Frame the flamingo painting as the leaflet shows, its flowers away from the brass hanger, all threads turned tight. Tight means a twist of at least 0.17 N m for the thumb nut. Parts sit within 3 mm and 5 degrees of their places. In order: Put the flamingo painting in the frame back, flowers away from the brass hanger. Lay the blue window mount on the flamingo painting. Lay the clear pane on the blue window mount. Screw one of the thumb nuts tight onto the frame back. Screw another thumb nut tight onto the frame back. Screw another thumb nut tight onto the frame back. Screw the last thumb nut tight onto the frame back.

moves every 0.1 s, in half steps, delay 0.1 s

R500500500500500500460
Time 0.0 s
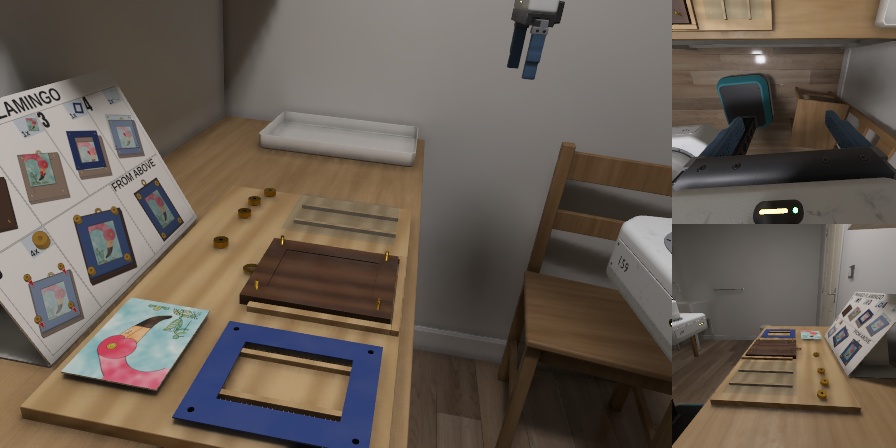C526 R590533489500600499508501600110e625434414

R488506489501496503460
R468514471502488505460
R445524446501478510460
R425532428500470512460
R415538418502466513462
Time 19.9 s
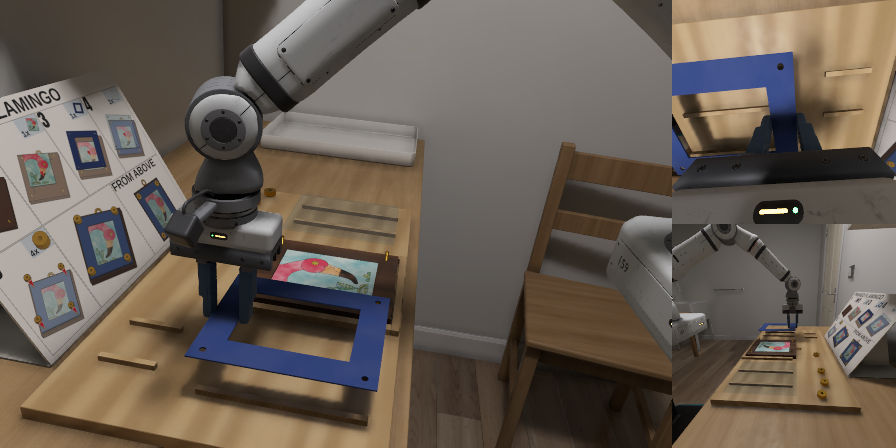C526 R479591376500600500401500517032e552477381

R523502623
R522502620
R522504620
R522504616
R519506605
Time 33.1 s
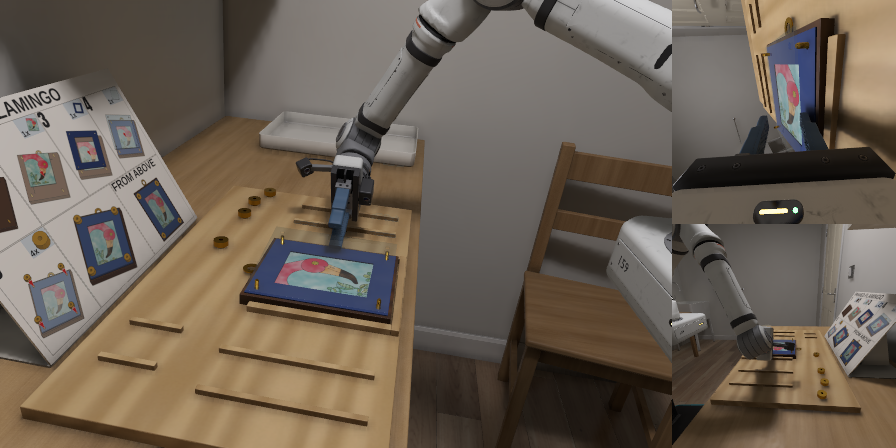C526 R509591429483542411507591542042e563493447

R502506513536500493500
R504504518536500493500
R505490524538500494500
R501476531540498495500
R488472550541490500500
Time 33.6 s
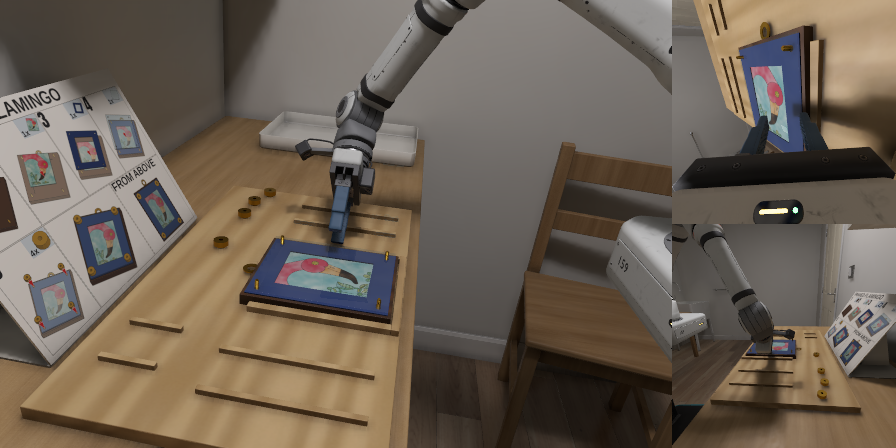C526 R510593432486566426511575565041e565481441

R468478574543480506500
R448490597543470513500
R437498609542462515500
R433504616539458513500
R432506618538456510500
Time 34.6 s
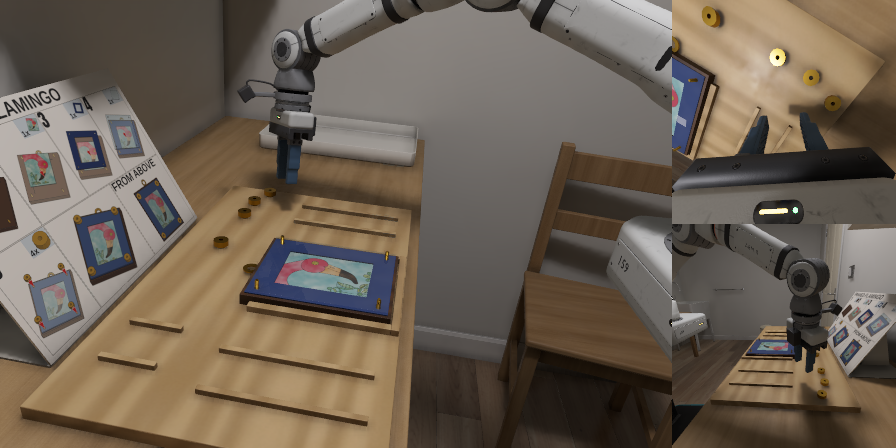C526 R486589478497598480458517589041e557497443

R469532559522472498500
R486524529
R494512510504494500500
hold
hold
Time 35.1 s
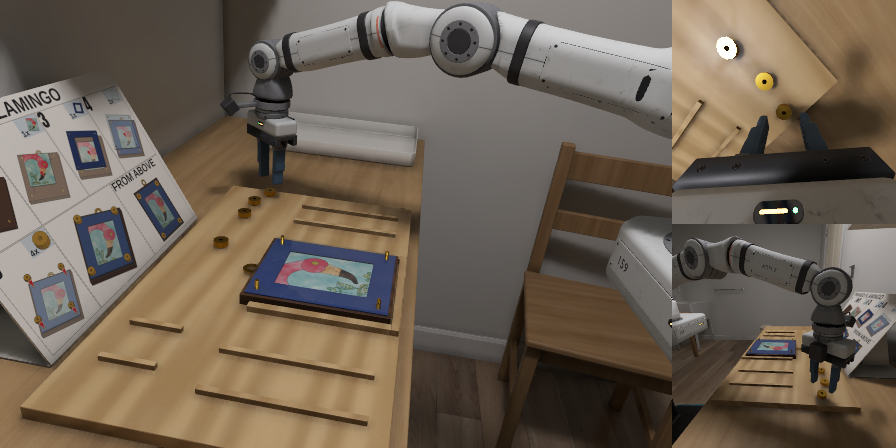C526 R477595494500600499438501578041e553516445

hold
R501520498
R501536498501500498500
R501544498
R500536500
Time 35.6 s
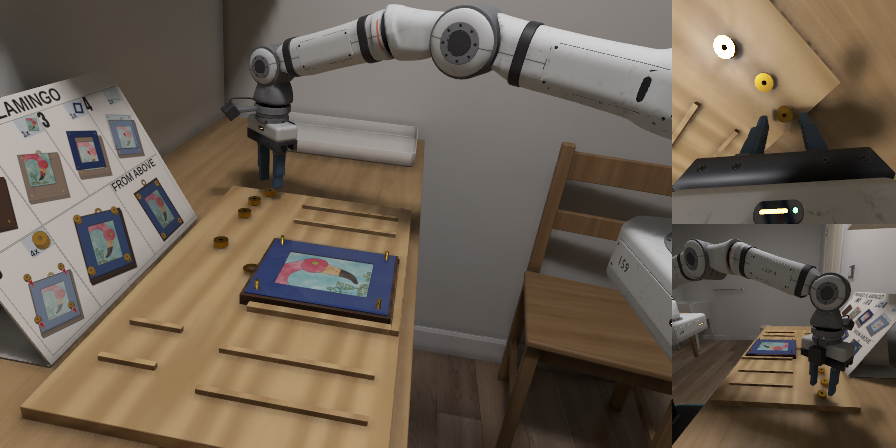C526 R478599494500600499438501578041e552518445

R500520500
R500508500
hold
hold
hold
R502500501500500500460
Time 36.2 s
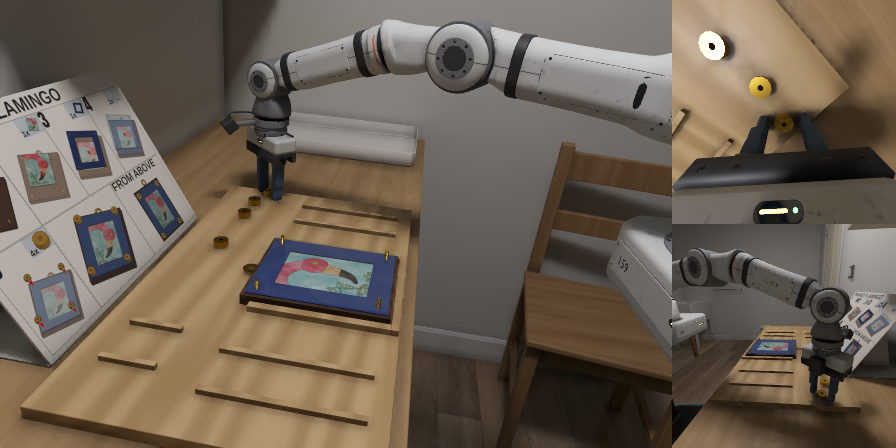C526 R477604494501600500438501578041e552522445

R502500501500500500460
R500500500500500500460
hold
hold
hold
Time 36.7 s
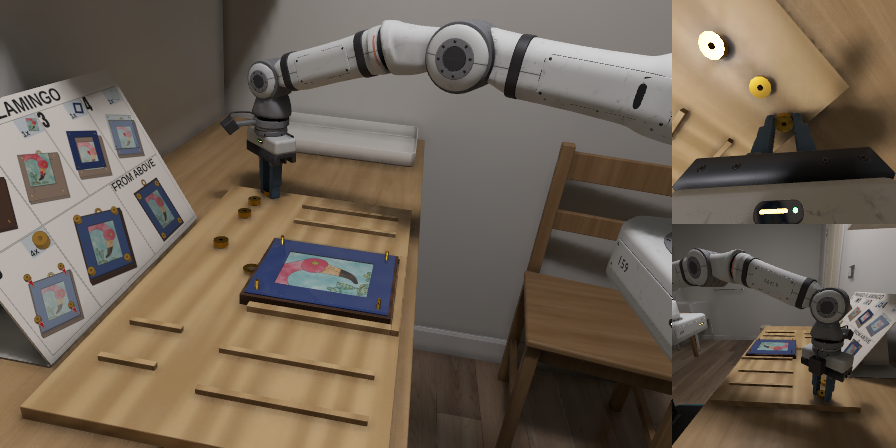C526 R477604494501600500438501578023e552522445

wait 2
R500472500498494499500
R504446497498484499500
R515430481499462502500
R535436458499442502500
R554456432500430500500
R570478416500430500500
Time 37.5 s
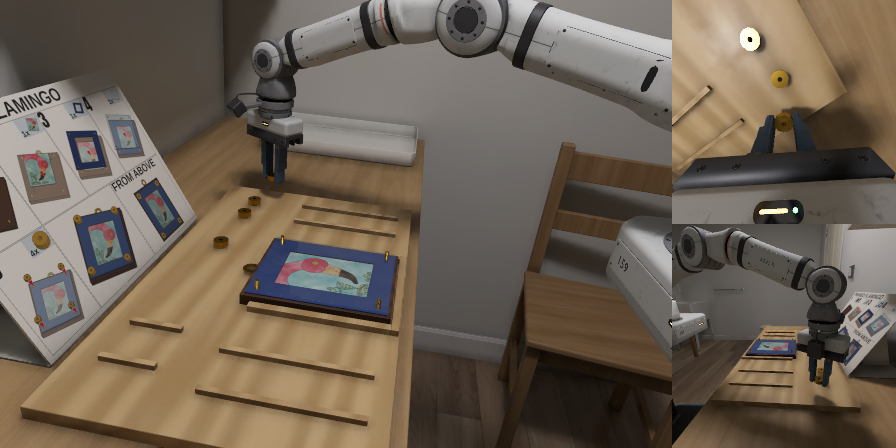C526 R480593490500600499421501561023e554505443

R579496404500430500500
R582498404498430499500
R583500402499430497500
R582500404499430497500
R581500401498430499500
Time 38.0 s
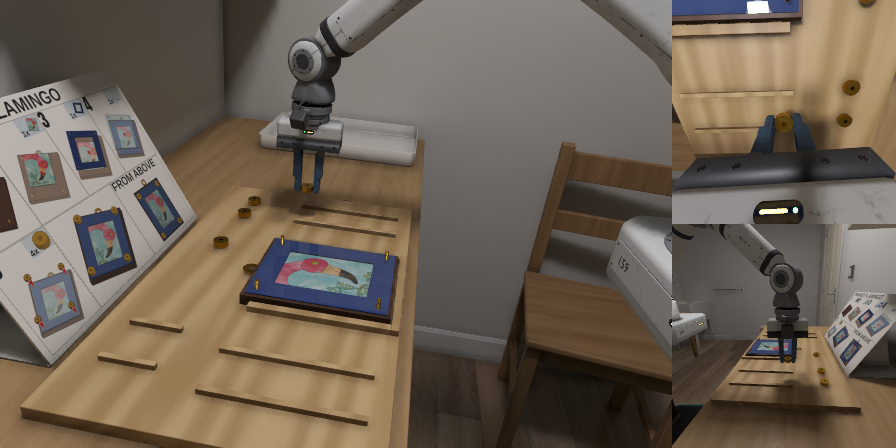C526 R499590468500600500400500505023e563475431

R581498401498430499500
R580498403498430499500
R579500404500430500500
R577500408500434500500
R571502414498438499500
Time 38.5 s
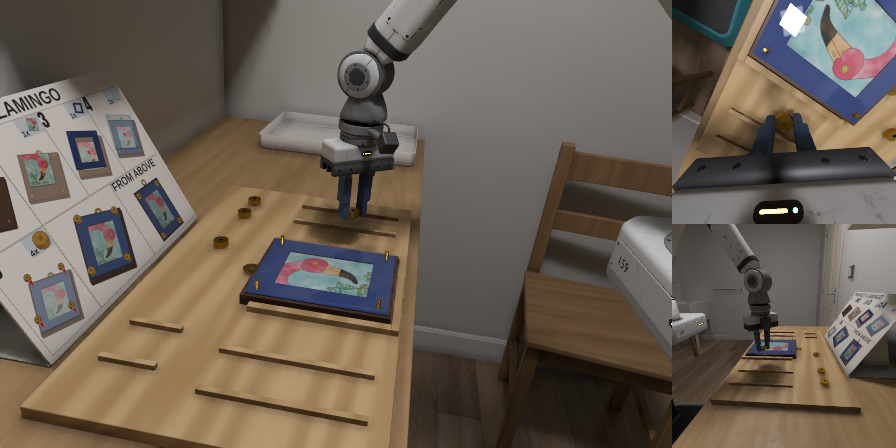C526 R519590443500600500416500446023e572459419

R556514433498448499500
R536528456498460499500
R517526478500476500500
hold
R501500498
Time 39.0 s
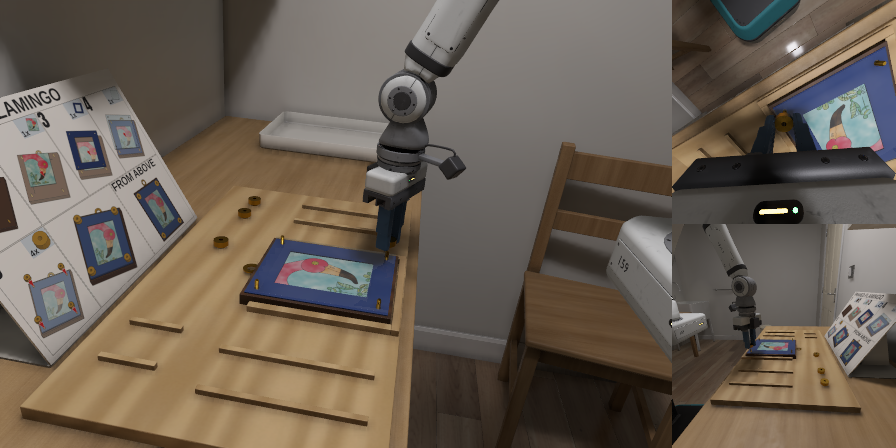C526 R531594428500600500444500417023e574455413

hold
hold
R499500502
R498502503498498499500
R498506503498496499500
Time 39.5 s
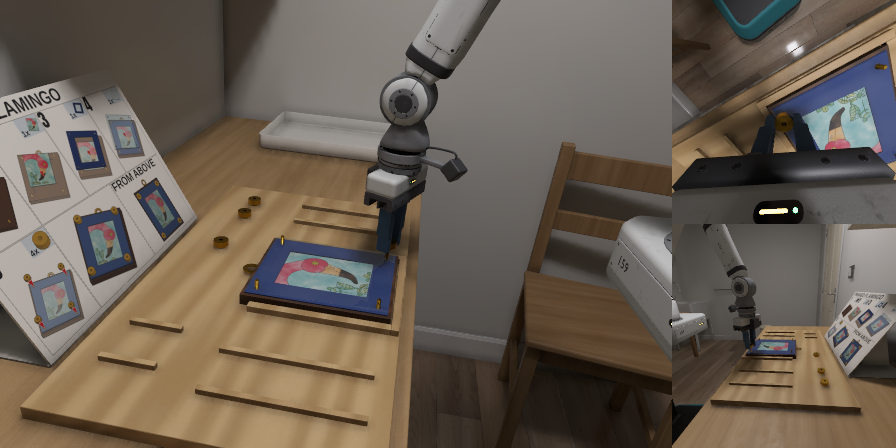C526 R531594428500600500445500417023e574455412

R498508503
R499510502
R500512500
R500512500
hold
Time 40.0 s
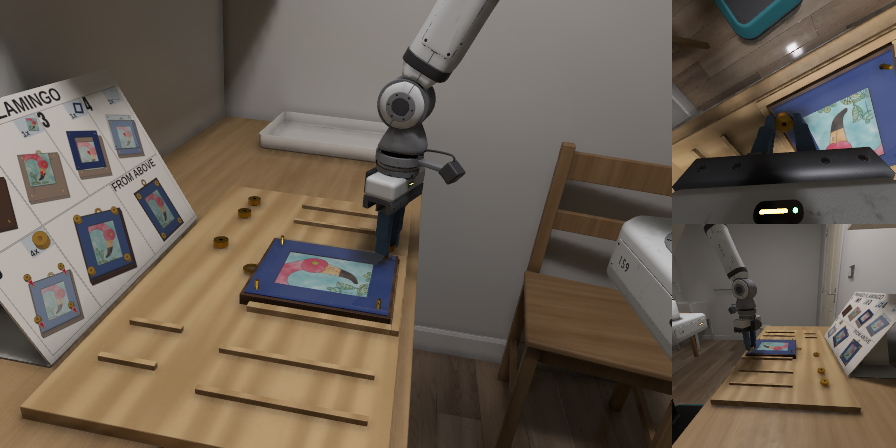C526 R531596429500600499446499416023e573456413

R500500500
hold
hold
hold
hold
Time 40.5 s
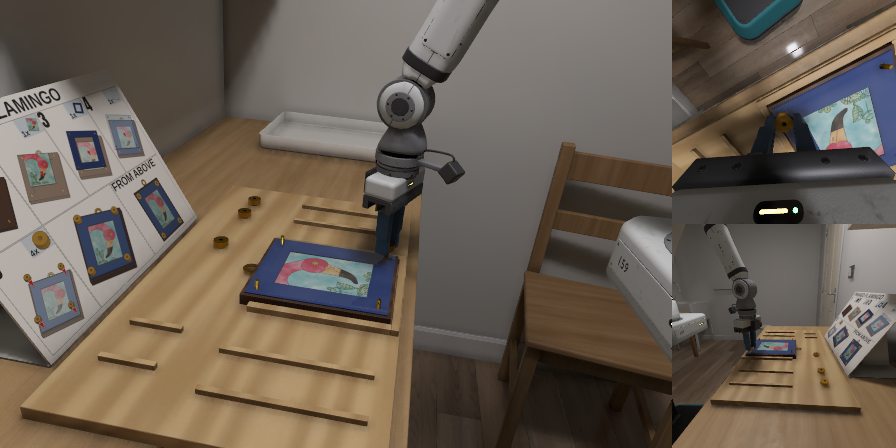C526 R531596429500600499446499416023e573456413

hold
R501502498
R501504498503498499500
R501508498
R501512498
R502512497500498500500
R500500500500500500500
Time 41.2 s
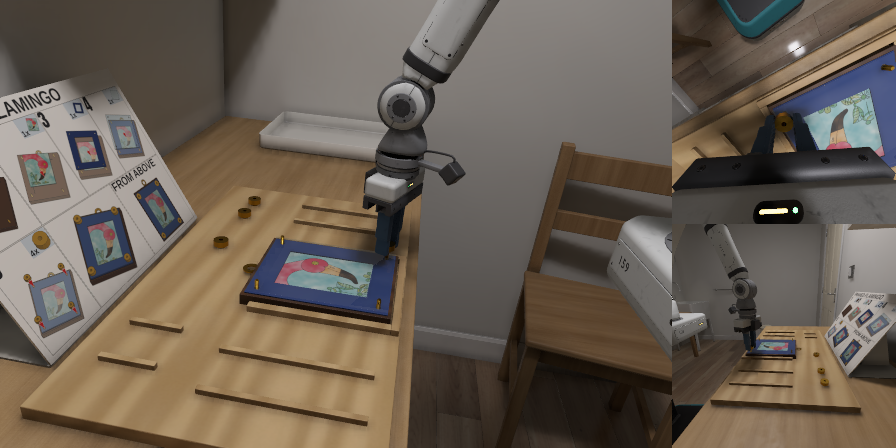C526 R531596429500600500447500415023e573456413

hold
hold
hold
hold
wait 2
R501498498498500499500
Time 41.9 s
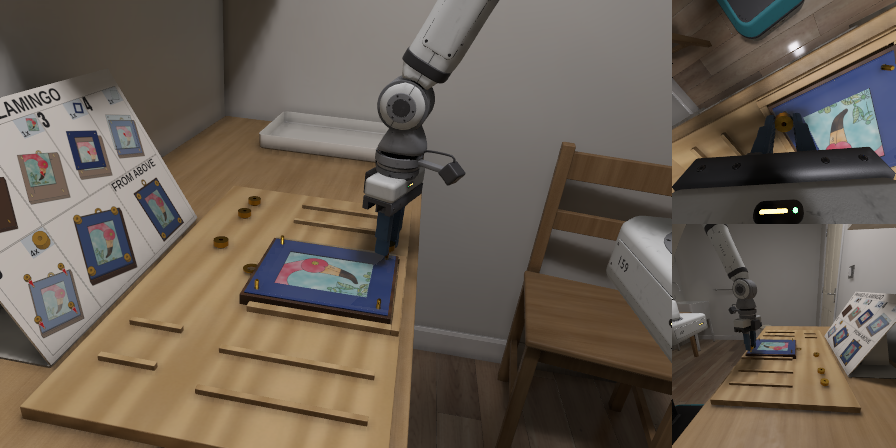C526 R531596429500600500447501415023e573456413

hold
R501502498
R500506500
R500510500
R500512500
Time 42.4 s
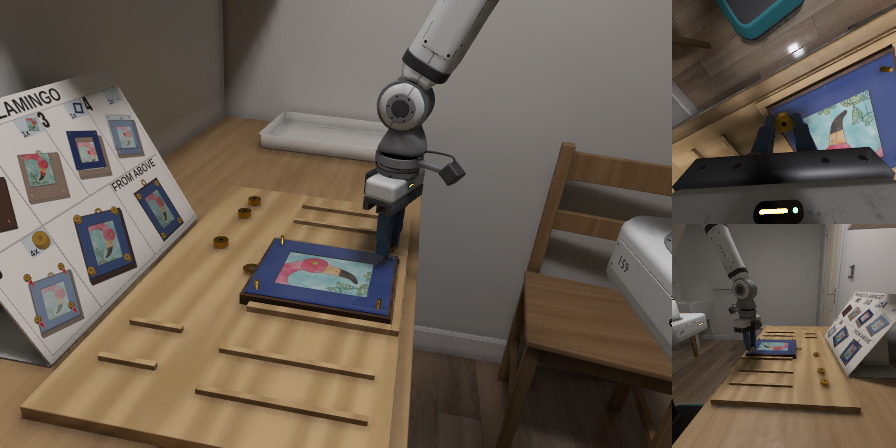C526 R531596428501600500447500415023e573456413

hold
hold
hold
R500500500499516502500
R500500500499536502500
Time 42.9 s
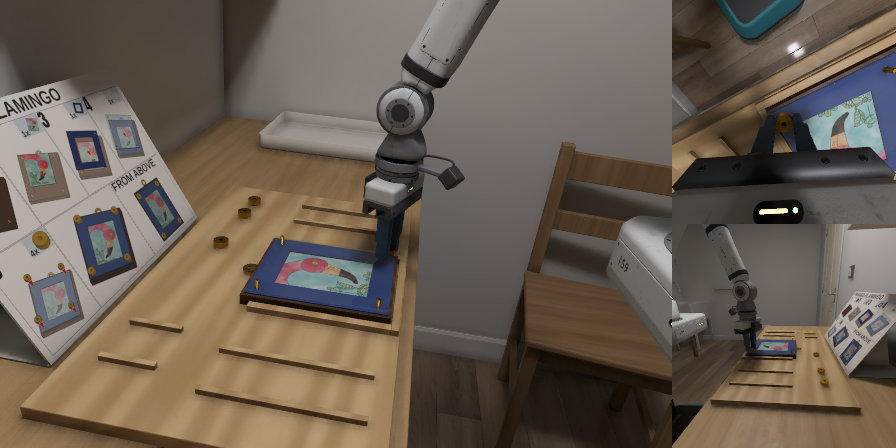C526 R531597428501600500446500416023e572457413

R500500500500572500500
R500500500500604500500
R500500500500624500500
R500500500500626500500
R500500500500626500500
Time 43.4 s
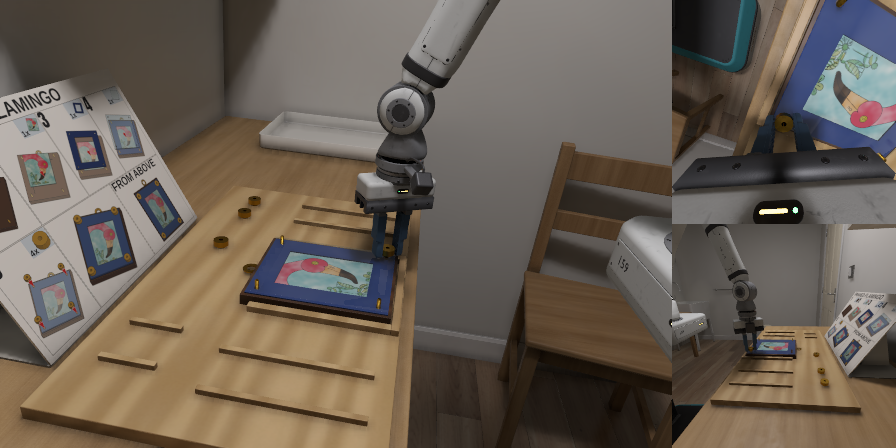C526 R531597428500600500403500478023e572457413

R500500500500626500500
R500500500500628500500
R500500500500628500500
R499500502500626500500
R499500502500626500500
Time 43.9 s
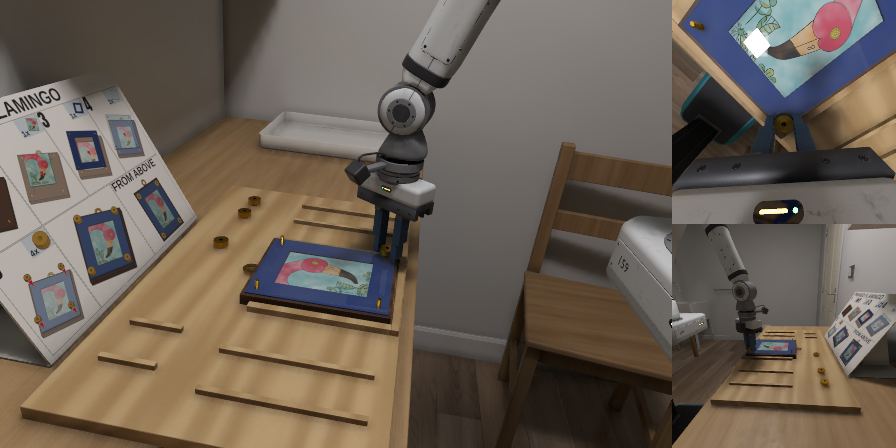C526 R531598428500600500436501577023e572457413

R499500502500628500500
R500500500500628500500
R500500500500626500500
R499500502500626500500
R499500502500626500500
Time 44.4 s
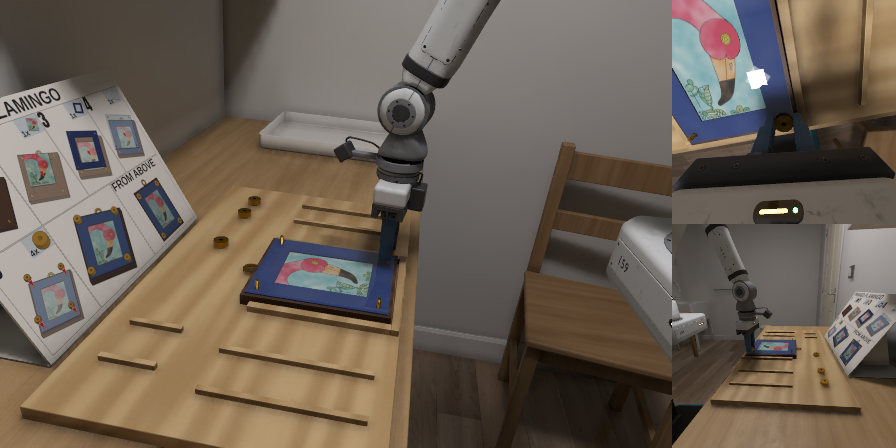C526 R531598428500600500539500592023e572457413

R499500502500628500500
R500500500500628500500
R500500500500628500500
R500500500500626500500
R500500500500626500500
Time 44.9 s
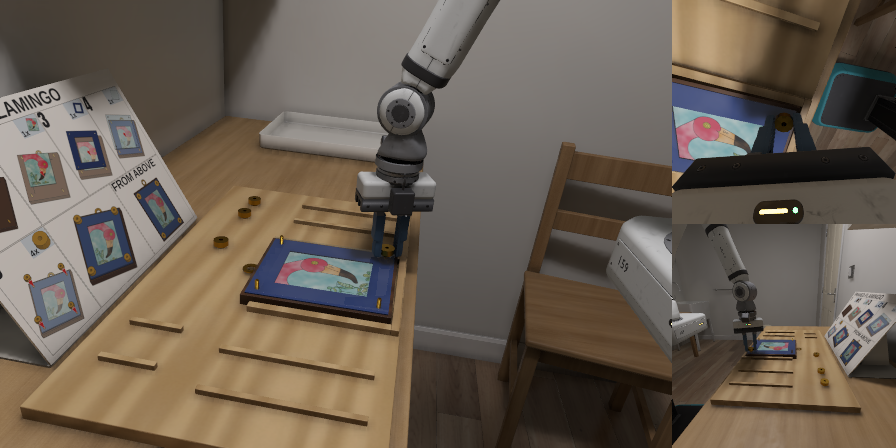C526 R531598428500600500600500507023e572457413

R500500500500626500500
R500500500500626500500
R502500501500626500500
R502500501500628500500
R502500501500628500500
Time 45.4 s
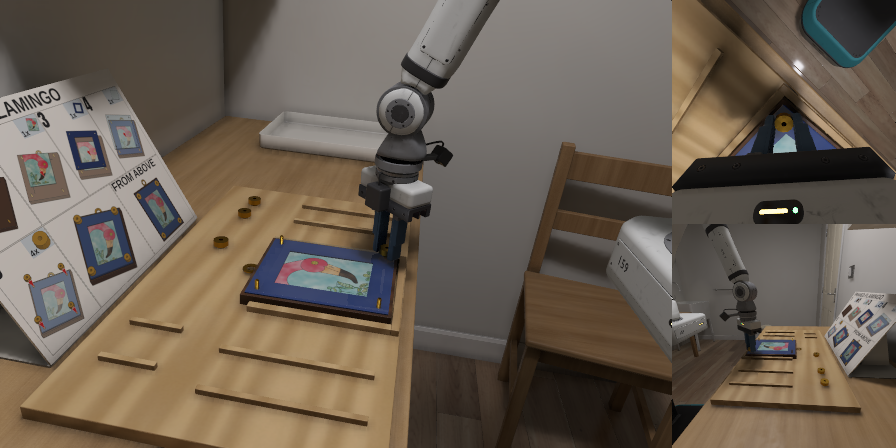C526 R531598428500600500561499421023e572457414

R503500499500618500500
R503500499500578500500
hold
hold
hold
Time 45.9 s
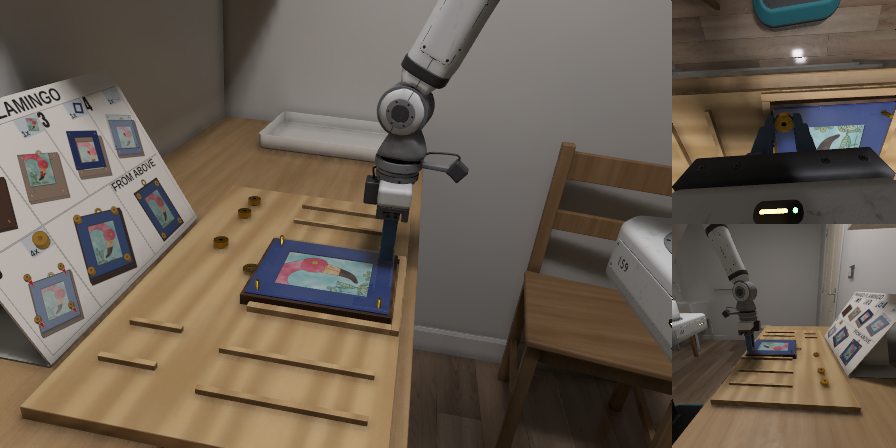C526 R531598429500600500487500401023e572457413

R501500498498486499511
R501500498498464499500
R501500498500426500500
R500500500500394500500
R500500500500378500500
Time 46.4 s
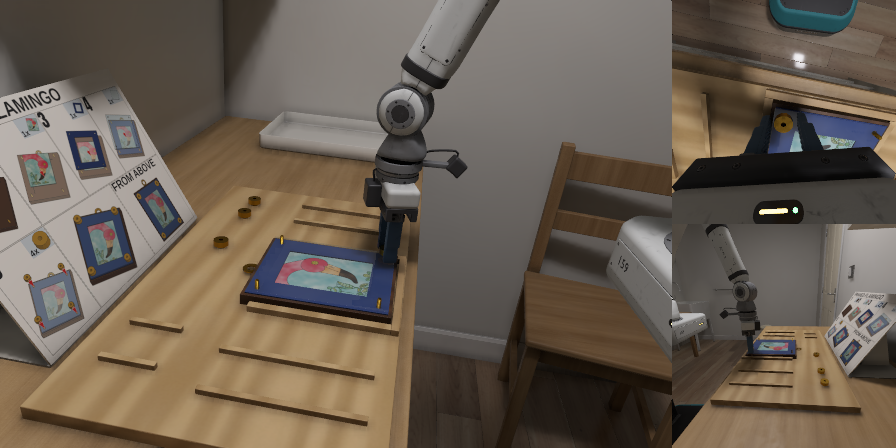C526 R531598428501600500521500402034e572457413

R500500500500374500500
R500500500499372502500
R500498500499372502500
R502500501500374500500
R500500500500374500500
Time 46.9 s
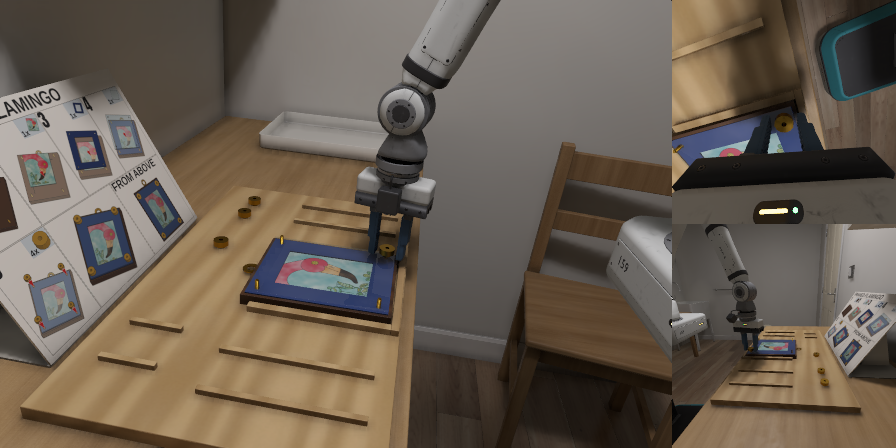C526 R531598428500600499597500474034e572457414

R500500500500374500500
R500498500500374500500
R500500500500372500500
R500500500500372500500
R500500500500374500500
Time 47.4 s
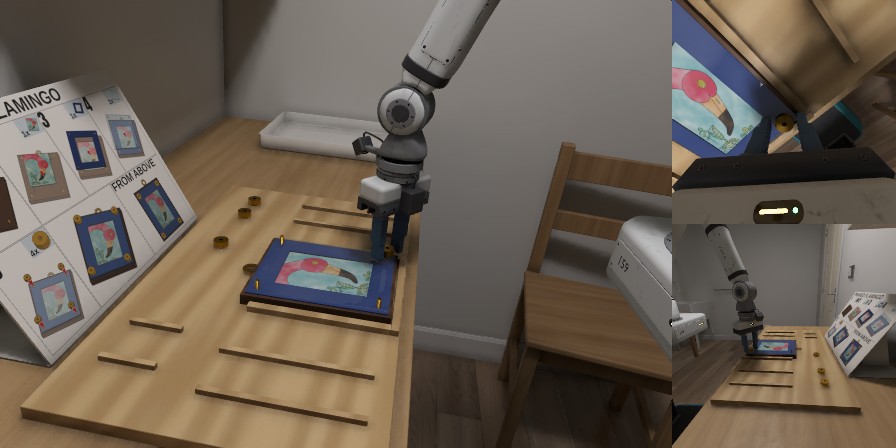C526 R531598428500600499575501566034e572457414

R500498500500374500500
R500500500500374500500
R500500500502372501500
R502500501502374501500
R500498500500374500500
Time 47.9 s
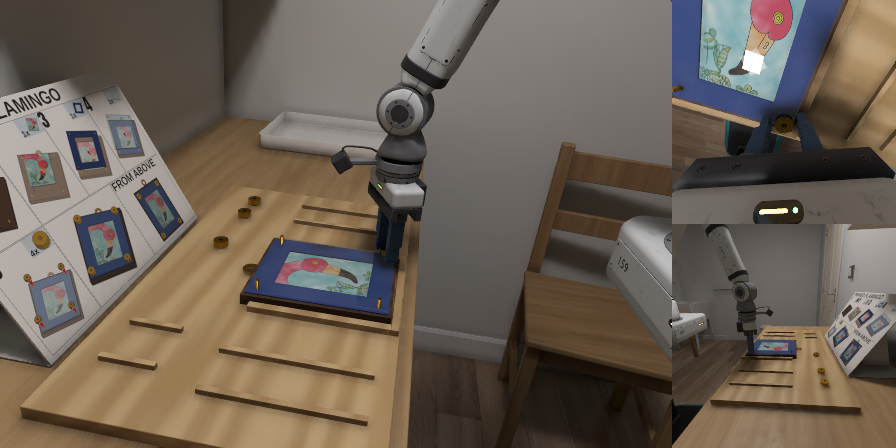C526 R531598428500600499464501593034e572458414

R500500500500374500500
R500500500500372500500
R503500499500372500500
R500498500500374500500
R500500500500374500500
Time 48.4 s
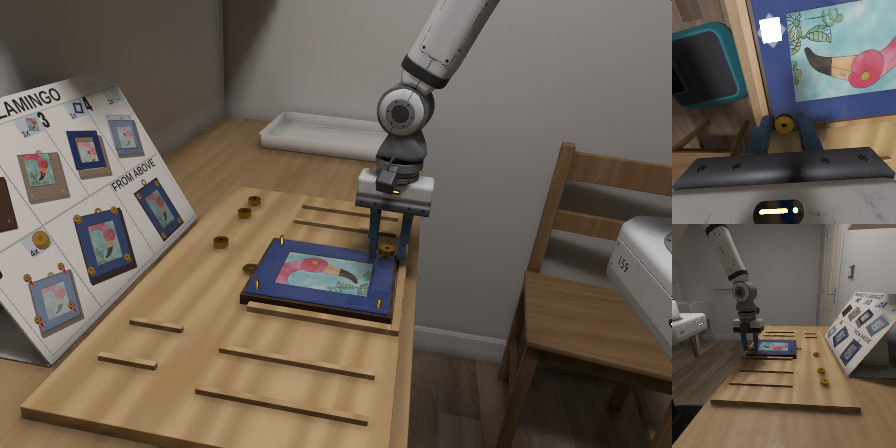C526 R531598428501600499401501511034e572457414

R500500500500374500500
R500500500499374502500
R500500500499382502500
R500500500500422500500
R500500500500466500500
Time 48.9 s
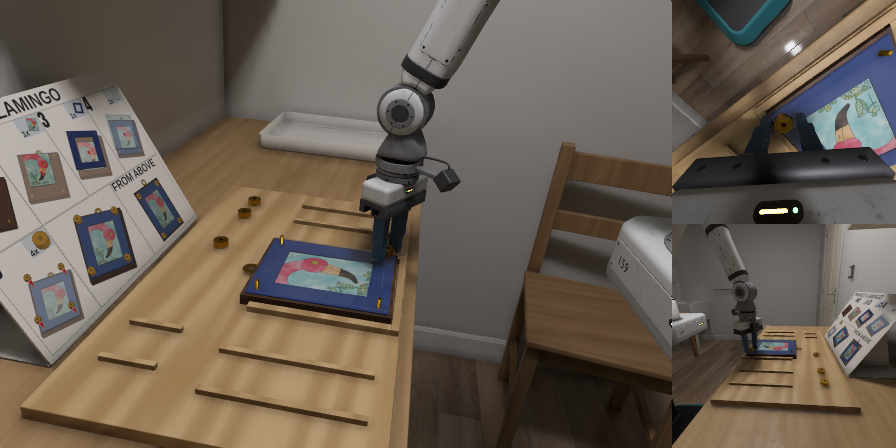C526 R531598428500600499435499424034e572457414

hold
hold
hold
R500498500500516500481
R500498500500538500500
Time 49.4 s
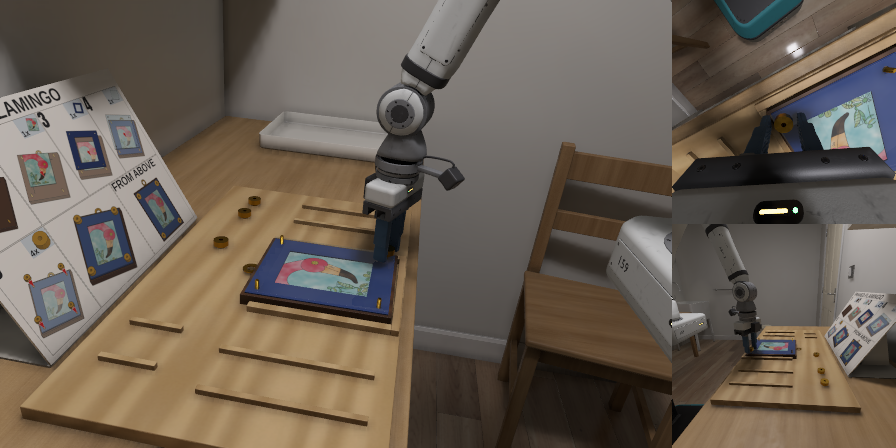C526 R531598428500600499446499416034e572458414

R500500500500574500500
R500500500500604500500
R500500500501622498500
R500500500501628498500
R500500500500628500500
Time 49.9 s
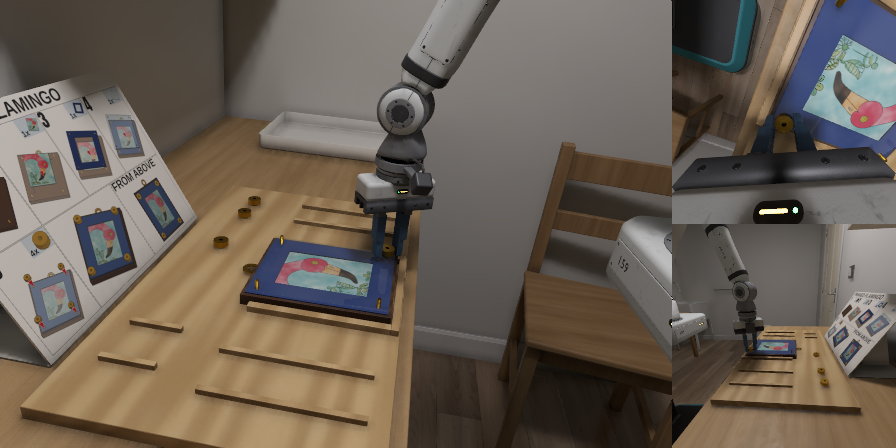C526 R531598429501600499403500478024e572457414

R500500500500628500500
R500500500500628500500
R500500500500628500500
R500500500500626500500
R500500500500626500500
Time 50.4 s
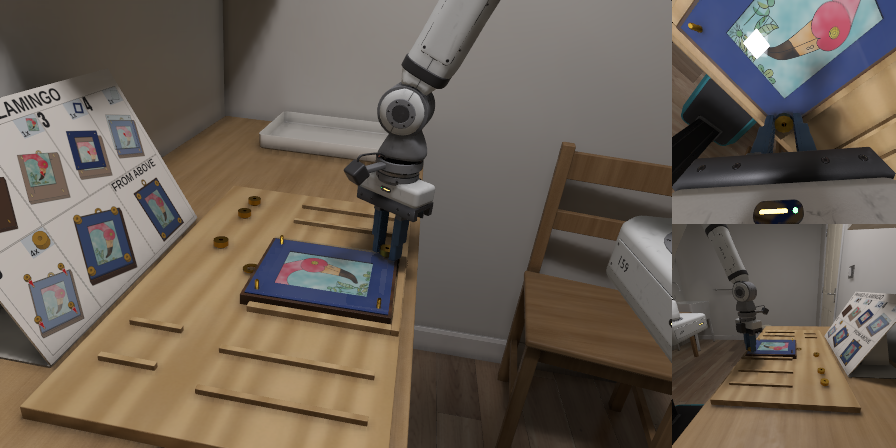C526 R531598429500600499437501577024e572457414

R500500500500628500500
R500500500500628500500
R500500500500628500500
R500500500500628500500
R500500500500628500500
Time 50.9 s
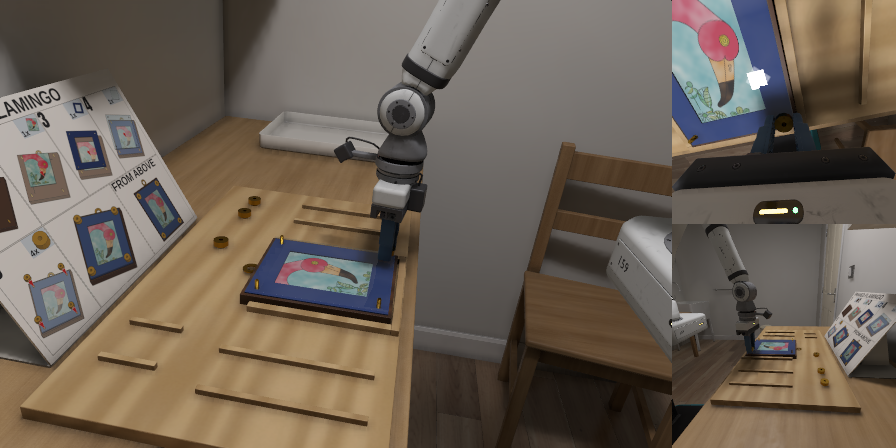C526 R531598428500600500541500591024e572457414

R500500500500626500500
R500500500500626500500
R500500500500628500500
R500500500500628500500
R500500500500628500500
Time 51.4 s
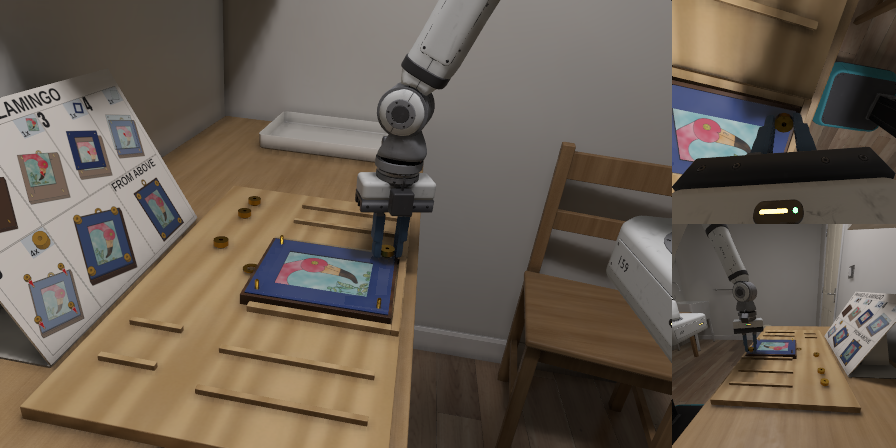C526 R531598428500600500600500505024e572457413

R500500500500628500500
R500500500500628500500
R500500500500626500500
R500500500500626500500
R500500500500628500500
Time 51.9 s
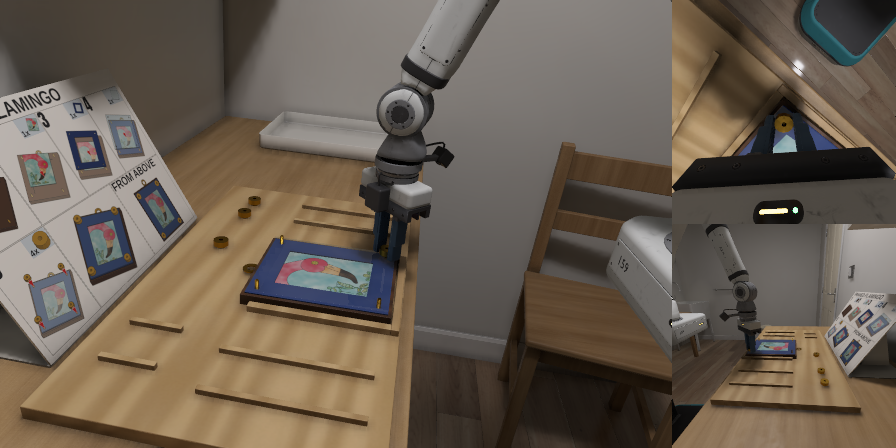C526 R531598428501600500559499419024e572458414

R500500500500620500500
R500500500500578500500
R500500500500532500500
hold
hold
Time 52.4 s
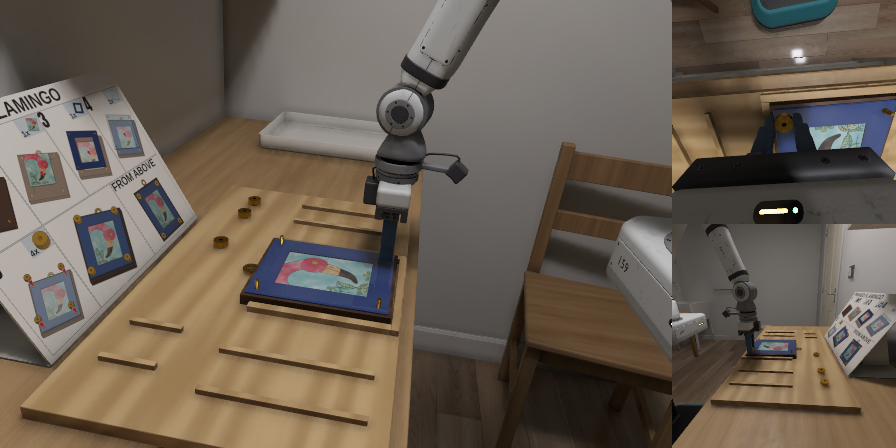C526 R531598428501600500484500401024e571458414

R500500500500486500510
R500500500500464500500
R500500500500426500500
R500500500500394500500
R500500500500378500500
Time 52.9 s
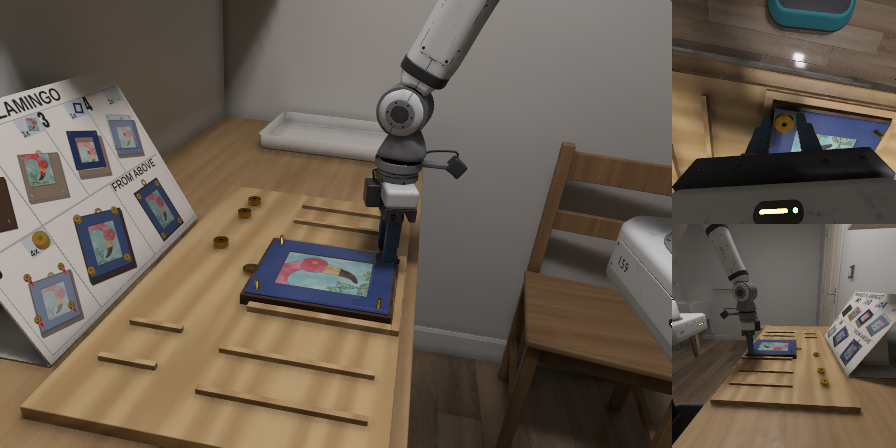C526 R531598428501600500519500402034e571458414

R500500500499374502500
R500500500500372500500
R502500501500372500500
R501500498500372500500
R500500500500374500500
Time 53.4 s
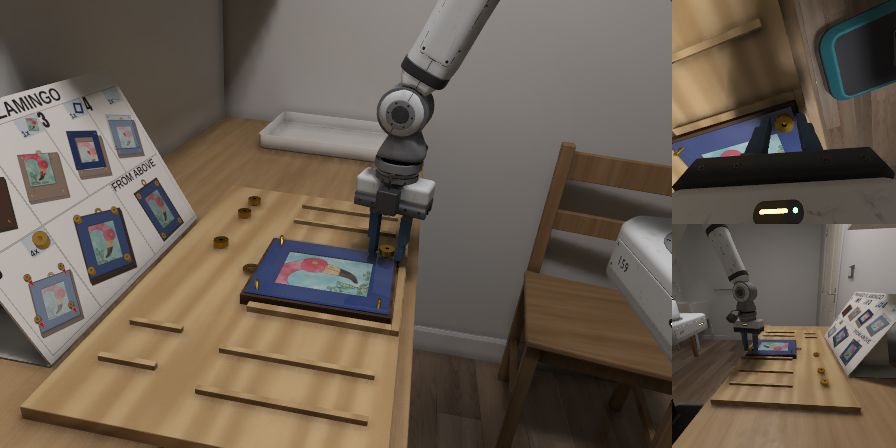C526 R531598428500600500596500472034e571458414

R500498500500374500500
R500498500500372500500
R500500500500372500500
R500500500500372500500
R500500500500374500500
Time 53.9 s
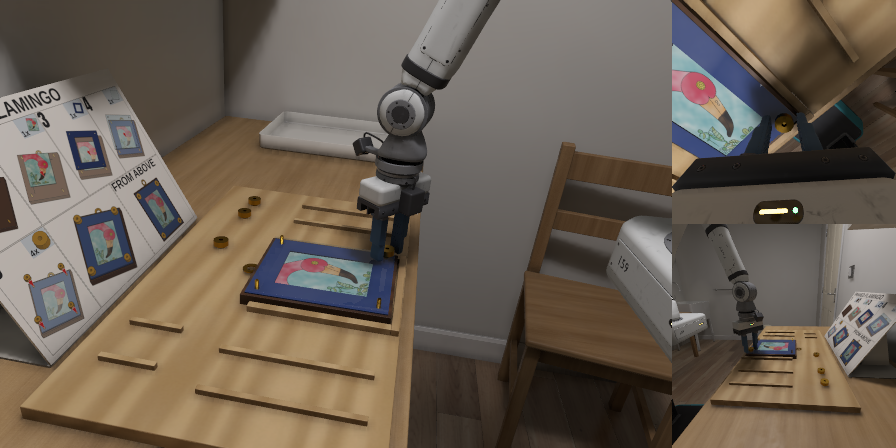C526 R531598428500600500568500573034e572458414

R500498500500374500500
R502500501500372500500
R500500500500372500500
R500500500500372500500
R500498500500374500500
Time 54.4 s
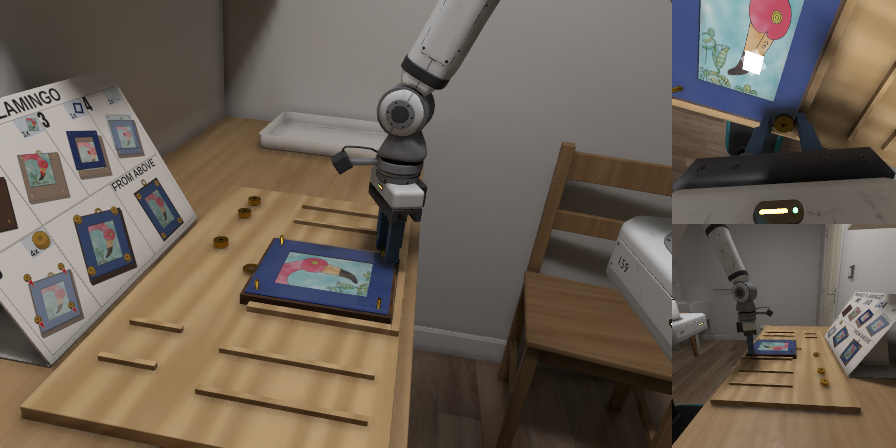C526 R531598428500600499466501594034e572458414

R500500500500374500500
R500500500500372500500
R500500500500372500500
R500500500499372502500
R500500500499374502500
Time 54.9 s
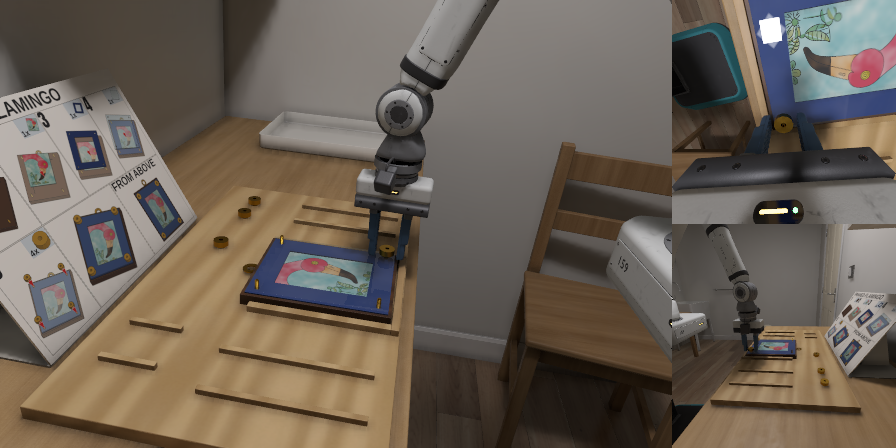C526 R531598428501600499401501512034e571458414

R502500501500374500500
R502498501502372501500
R501498498500380500500
R501500498500422500500
R500500500500468500500
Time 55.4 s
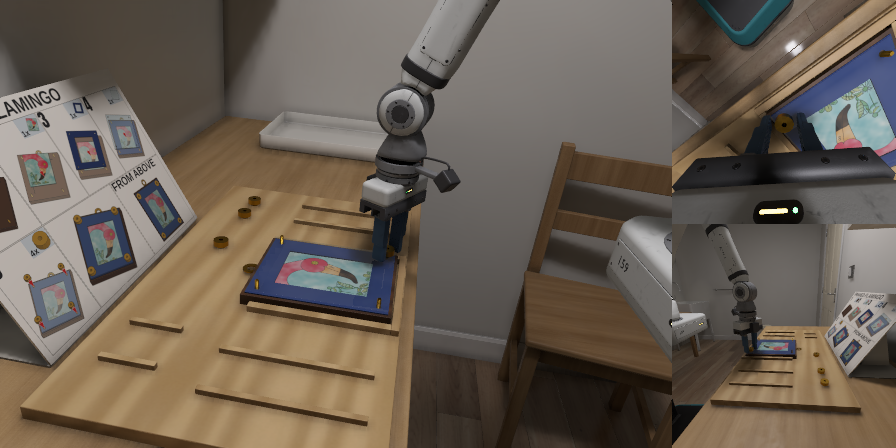C526 R531598428501600499441500419034e572458414

hold
hold
R500500500
R500500500500508500481
R500500500500524500500
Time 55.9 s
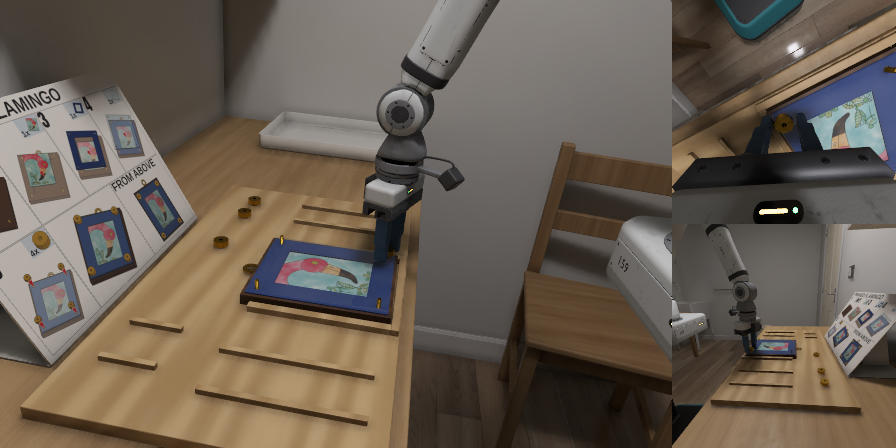C526 R531598428501600500446500416034e571458414

R500500500500554500500
R500500500500590500500
R500500500500614500500
R500500500500624500500
R500500500500626500500
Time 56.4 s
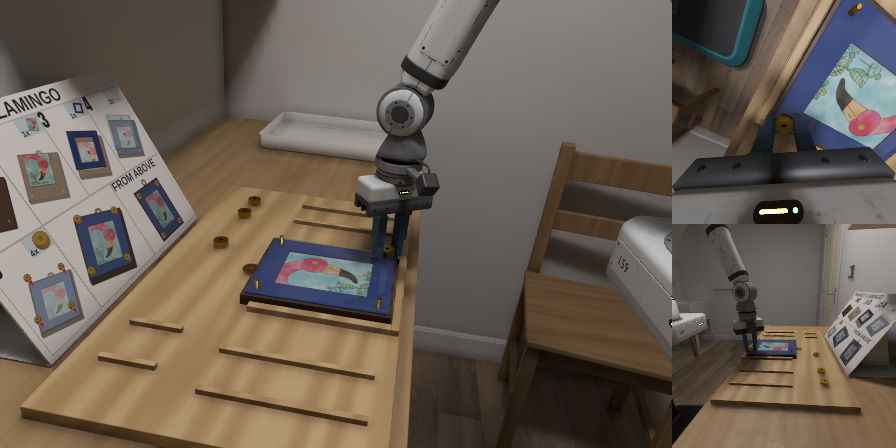C526 R531598428501600499406500467024e571458414

R500500500500628500500
R500500500500628500500
R500500500500626500500
R500500500500626500500
R500500500500626500500
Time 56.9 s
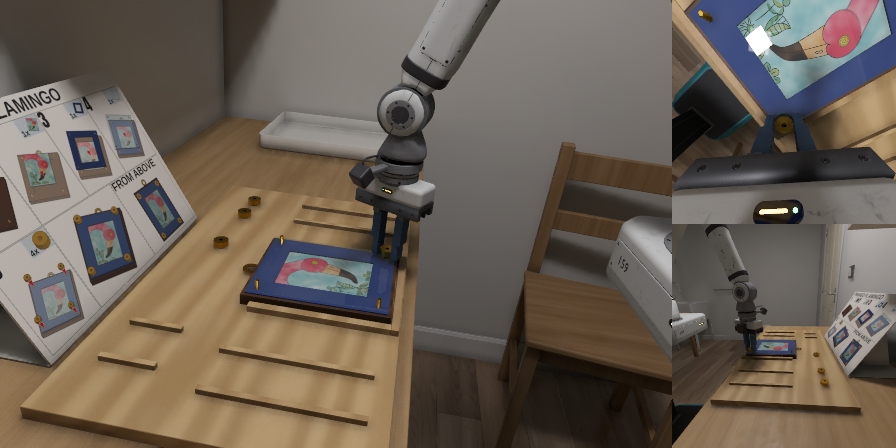C526 R531598428500600499428501569024e572458414

R500500500500628500500
R500500500500628500500
R500500500498628499500
R500500500498626499500
R500500500498626499500
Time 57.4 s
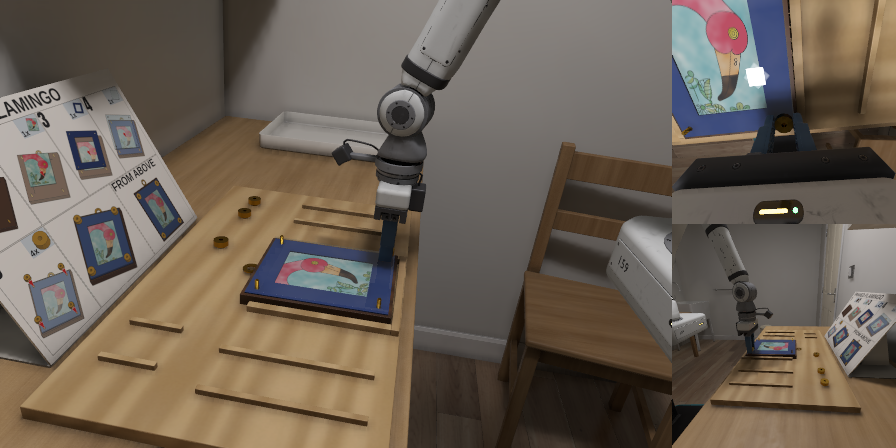C526 R531598429500600499529500596024e571458414

R500500500500626500500
R500500500500628500500
R500500500500628500500
R500500500500626500500
R500500500500626500500
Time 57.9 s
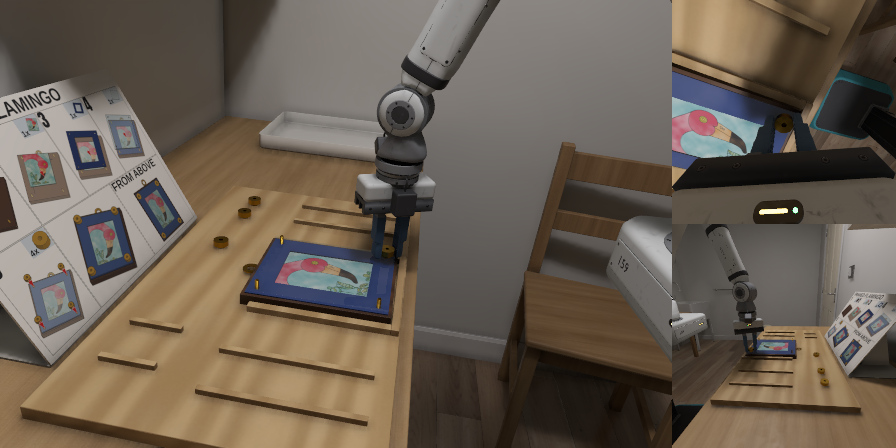C526 R531598429500600500599500517024e571458414

R500500500500628500500
R500500500500628500500
R500500500500626500500
R500500500500626500500
R500500500500628500500
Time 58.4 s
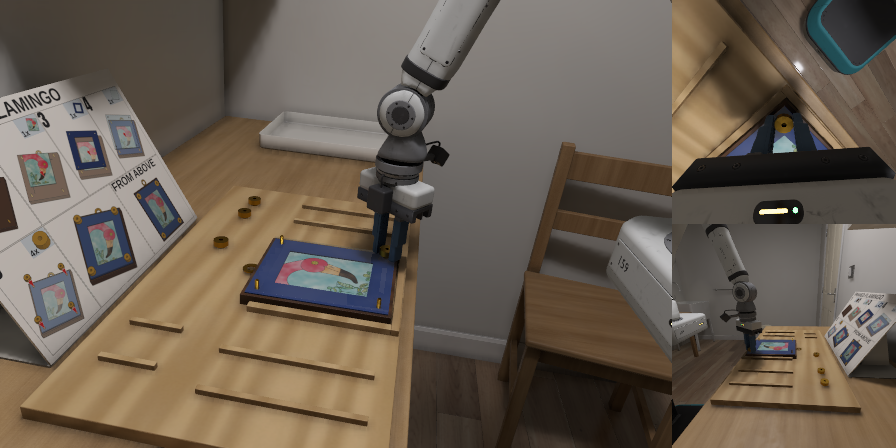C526 R531598429500600500560500420024e571458414

R500500500500628500500
R500500500500600500500
R500500500500554500500
hold
hold
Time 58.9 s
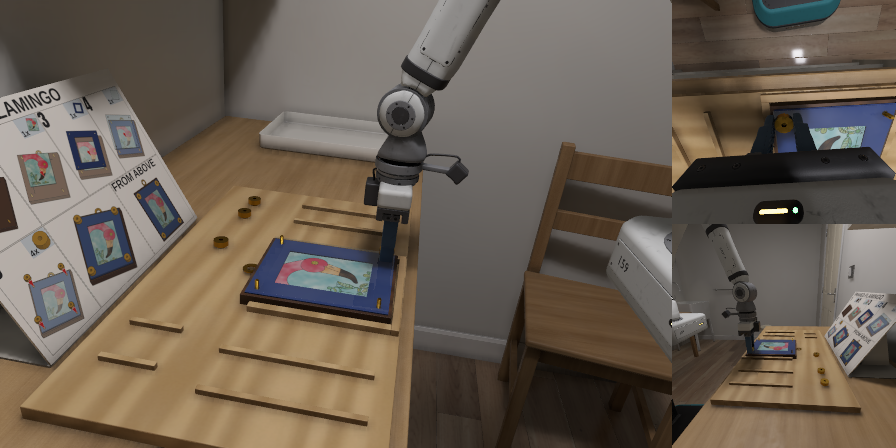C526 R531598428500600500486500401024e571458414

hold
R500500500500484500510
R500500500500462500500
R500500500500426500500
R500500500500396500500
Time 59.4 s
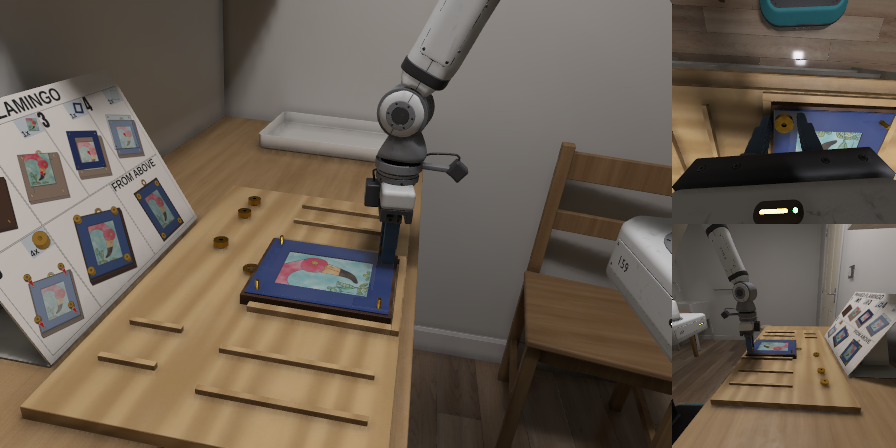C526 R531598428500600500502500400034e571458414

R500498500500378500500
R500498500500374500500
R500500500498372499500
R500500500498372499500
R500500500500374500500
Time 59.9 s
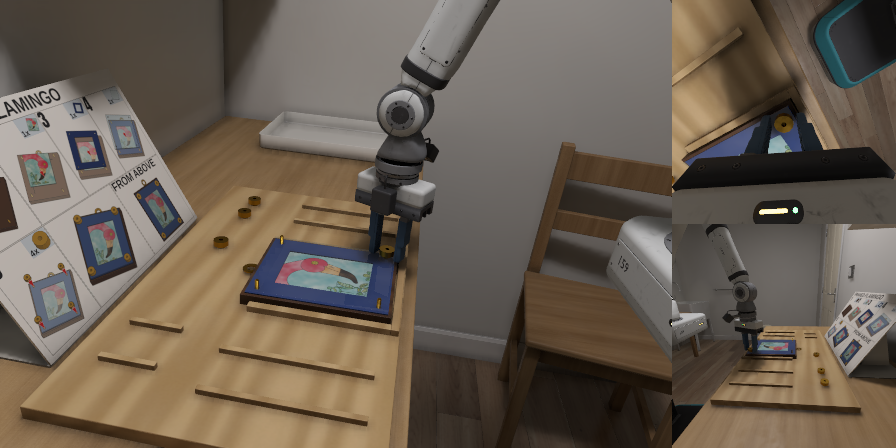C526 R531598428501600499588499453034e571458414

R500498500499374502500
R501500498500372500500
R500500500500372500500
R500500500500372500500
R500500500500374500500
